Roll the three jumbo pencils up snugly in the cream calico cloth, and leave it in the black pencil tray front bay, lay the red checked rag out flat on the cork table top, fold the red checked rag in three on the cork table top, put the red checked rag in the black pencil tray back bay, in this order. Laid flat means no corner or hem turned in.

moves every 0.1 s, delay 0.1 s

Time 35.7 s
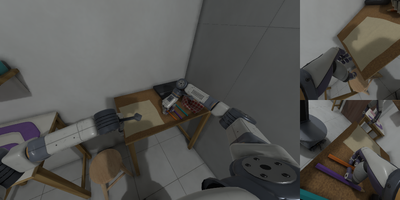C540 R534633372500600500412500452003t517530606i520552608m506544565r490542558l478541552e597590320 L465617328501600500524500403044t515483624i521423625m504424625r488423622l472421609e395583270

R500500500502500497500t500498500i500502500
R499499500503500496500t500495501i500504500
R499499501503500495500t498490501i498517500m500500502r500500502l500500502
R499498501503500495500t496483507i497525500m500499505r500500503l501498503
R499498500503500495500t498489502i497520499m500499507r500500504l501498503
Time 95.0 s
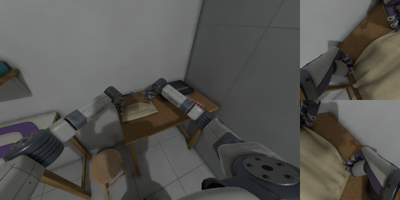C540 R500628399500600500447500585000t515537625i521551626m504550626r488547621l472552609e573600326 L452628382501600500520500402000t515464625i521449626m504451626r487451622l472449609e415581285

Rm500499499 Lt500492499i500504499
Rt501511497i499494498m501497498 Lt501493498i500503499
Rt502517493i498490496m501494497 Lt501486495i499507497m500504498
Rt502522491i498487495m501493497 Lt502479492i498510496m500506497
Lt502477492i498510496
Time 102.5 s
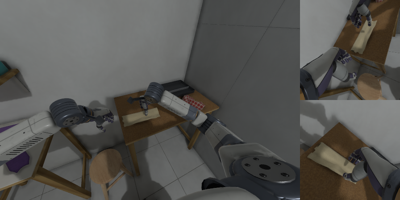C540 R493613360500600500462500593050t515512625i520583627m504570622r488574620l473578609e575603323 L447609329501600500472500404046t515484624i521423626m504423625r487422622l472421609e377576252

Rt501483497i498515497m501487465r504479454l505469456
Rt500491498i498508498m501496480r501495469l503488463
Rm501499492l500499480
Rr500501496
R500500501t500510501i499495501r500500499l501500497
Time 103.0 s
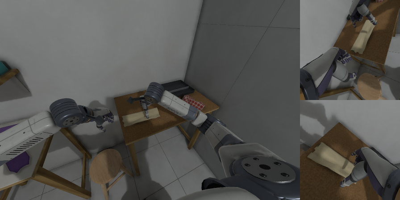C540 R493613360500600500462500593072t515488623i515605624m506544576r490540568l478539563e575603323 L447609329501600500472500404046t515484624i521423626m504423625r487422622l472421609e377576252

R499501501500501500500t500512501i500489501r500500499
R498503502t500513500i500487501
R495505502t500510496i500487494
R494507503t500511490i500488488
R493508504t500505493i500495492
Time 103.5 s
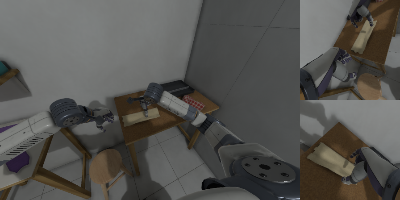C540 R492614361500600500463500593048t515503623i515590624m506543575r490540566l479539560e574603323 L447609329501600500472500404046t515484624i521423626m504423625r487422622l472421609e377576252

R493509504t500502495i500498494
R492508504t500501499i500499500l500500499
R492509504500501500500t500502499i500499500m500500499r500500499
R492508505t500502499i500499500r500500499
R492509504
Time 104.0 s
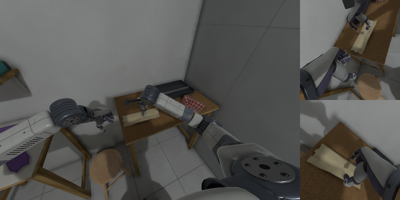C540 R489618363500600500464500593038t515510615i515582615m506543574r490540566l479539559e571605323 L447609329501600500472500404046t515484624i521423626m504423625r487422622l472421609e377576252

R493509504m500500499l500500499
R494511503
R496513503m500500499r500500499
R497515501
R499516500
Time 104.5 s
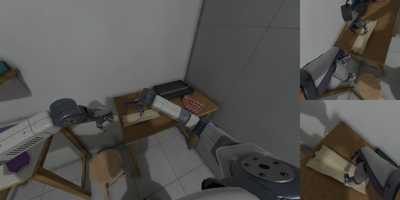C540 R485624365500600499464500593036t515511615i515582615m506543573r490540565l479539558e569607323 L447609329501600500472500404046t515484624i521423626m504423625r487422622l472421609e377576252

R500517500
R500515500t500500498i500501499m500500502r500500502l500500501
R500512500e503502498
R500507500t500500498e503500500
R500504500
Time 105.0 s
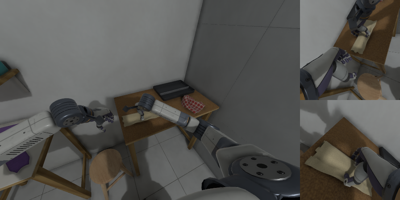C540 R485631365500600499464500593036t515511613i515582614m506543574r490540566l478539559e570609320 L447609329501600500472500404046t515484624i521423626m504423625r487422622l472421609e377576252

hold
hold
Rt501505494i501495494
Rt501505495
Rt501504496i501495496
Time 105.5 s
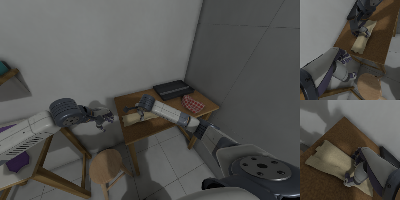C540 R485632365500600499464500593032t516515609i516579610m506543575r490540566l478539559e570609320 L447609329501600500472501404046t515484624i521423626m504423625r487422622l472421609e377576252

Rt501504498i501496499
R501500500t501505499i501495500
R501501500t500505500i500495500
R500502501i500495500
R500502500t500502500i500495500
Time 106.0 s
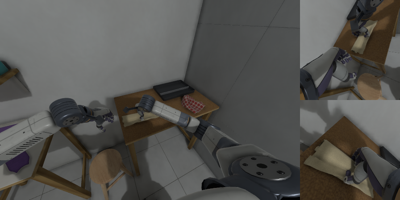C540 R485632365500600500464500593022t516521607i517572608m506543575r490540566l478539559e571609320 L447609329501600500472500404046t515484624i521423626m504423625r487422622l472421609e377576252

R500502500i501495500
R500503500t501502500i501495500
Rt501505500i500499500
Rt500502499i500498499
Rt500505499i501494498m500500498r500500498l501500499
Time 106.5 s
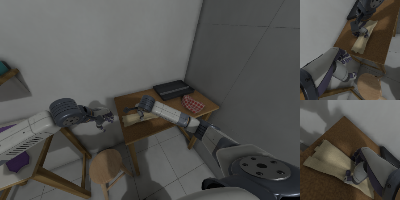C540 R485633365500600500464500593021t517521607i517570608m506543575r490540566l478539559e571609320 L447609329501600500472501404046t515484624i521423626m504423625r487422622l472421609e377576252

Rt500508498i501491497m500500497r500500497l501500497
Rt501509498i502490497m500500497
Rm500500497r500500497l501500497
Rm500500497r500500497
Rm500500497l500500498
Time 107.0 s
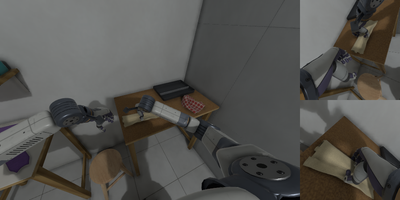C540 R485633365500600500464500593019t517522607i518569607m506543571r490540562l479539556e571609320 L447609329501600500472501404046t515484624i521423626m504423625r487422622l472421609e377576252

Rm500500497r500500497l500500498
Rm500500497l500500498
Rm500500497r500501497l500501498
R500500500m500500497l500501498
Rm500500497
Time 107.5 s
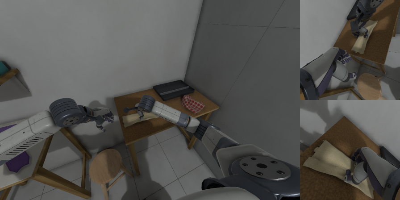C540 R485633365500600500464500593019t517523607i518569607m506543566r490540558l479540553e571609320 L447609329501600500472501404046t515484624i521423626m504423625r487422622l472421609e377576252

Rm500501498r499501499l500501499
R500498499t500508497i501491497r499501499
R500495499m500501499l500501499
R499492500r500501499
R499490501t500508498i501491497
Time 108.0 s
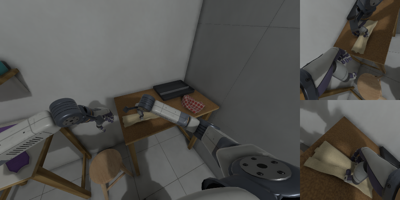C540 R485631365500600499464500593018t517523606i517568608m506545563r490542557l478541551e570609320 L447609329501600500472500404046t515484624i521423626m504423625r487422622l472421609e377576252

R501486503r500502499
R504482506
R506478510t500509497
R507475512
R508474512
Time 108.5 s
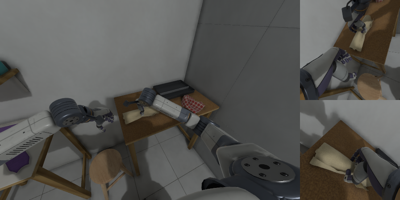C540 R486623367500600500464500593018t517524607i517568608m506545563r490543556l478541551e570606323 L447609329501600500472500404046t515484624i521423626m504423625r487422622l472421609e377576252

R508475511i502490496
R506481509
R504488506
R501494503
hold
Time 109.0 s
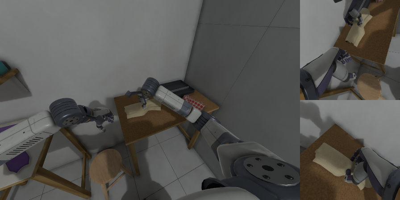C540 R489613372500600500464500593018t517524607i517568608m506545563r490543556l478541551e570601326 L447609329501600500472500404046t515484624i521423626m504423625r487422622l472421609e377576252

hold
hold
hold
hold
hold
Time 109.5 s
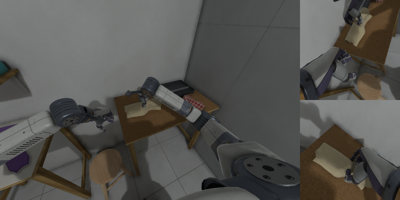C540 R489613372500600500464500593018t517524607i517568608m506545563r490543556l478541551e570600326 L447609329501600500472500404046t515484624i521423626m504423625r487422622l472421609e377576252

hold
hold
hold
hold
hold
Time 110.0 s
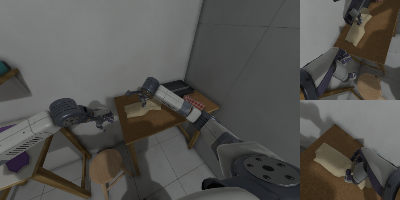C540 R489613372500600500464500593018t517524607i517568608m506545563r490543556l478541551e570601326 L447609329501600500472500404046t515484624i521423626m504423625r487422622l472421609e377576252

hold
hold
hold
hold
hold
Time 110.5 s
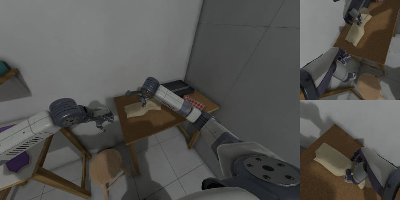C540 R489613372500600500464500593018t517524607i517568608m506545563r490543556l478541551e570601326 L447609329501600500472500404046t515484624i521423626m504423625r487422622l472421609e377576252

hold
hold
hold
hold
hold
